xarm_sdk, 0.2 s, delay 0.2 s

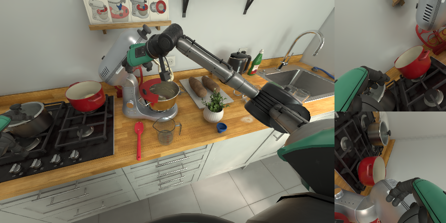R 605 -104 1260, 67 -13 -73, 24 97 5, 55, tips 15 11 124, 23 82 125, 7 82 125, -10 40 66, -22 39 60. L 479 305 1165, 42 -5 -90, -90 8 -43, 96, tips 15 12 123, 21 -106 124, 4 -106 125, -13 -107 122, -28 -104 102. Base. Head -21 43. Camera 77 -29 1512, 68 -25 -69, -35 -94 0
right.set_servo_cartesian([604.8, -103.8, 1260.1, 176.2, 43.3, 163.4])
right.set_gripper_position(491)
right.move_thumb(14.7, 11.5, 124.4)
right.move_index(23.5, 81.7, 125.2)
right.move_middle(6.5, 82.1, 125.2)
right.move_ring(-10.1, 40.0, 65.9)
right.move_little(-21.6, 38.8, 59.7)
left.set_servo_cartesian([478.6, 304.9, 1164.6, -154.7, -0.4, -95.3])
left.set_gripper_position(850)
left.move_thumb(15.1, 12.0, 123.1)
left.move_index(21.1, -105.6, 124.2)
left.move_middle(4.0, -106.2, 125.3)
left.move_ring(-12.6, -106.9, 121.5)
left.move_little(-28.1, -104.4, 102.2)
base.move(0.0, 0.0, 0.0)
head.move(-20.5, 43.4)

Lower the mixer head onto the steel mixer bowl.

right.set_servo_cartesian([620.5, -115.2, 1345.6, 160.4, 48.5, 132.2])
right.set_gripper_position(495)
right.move_thumb(14.8, 11.2, 124.4)
right.move_index(23.5, 81.9, 125.2)
right.move_middle(6.5, 82.3, 125.3)
right.move_ring(-10.2, 40.0, 65.8)
right.move_little(-21.4, 38.8, 59.8)
left.set_servo_cartesian([478.9, 305.2, 1164.6, -154.7, -0.4, -95.3])
base.move(0.2, 0.1, 0.0)
